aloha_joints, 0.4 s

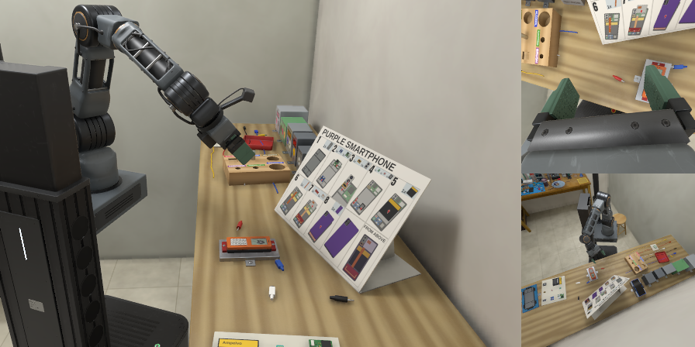R joints 113 15 101 48 62 92, -10 -478 1086, 53 -42 -74, -70 -71 -10, 94. Torso joints 478. Base. Camera -880 -784 1414, 89 25 -39, 29 -96 5
[1.972, 0.256, 1.755, 0.831, 1.077, 1.597, 1.00, 0.478, 0.000, 0.000, 0.000]

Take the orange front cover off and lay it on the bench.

[1.981, 0.354, 1.583, 0.653, 0.936, 1.906, 1.00, 0.478, 0.000, 0.000, 0.000]
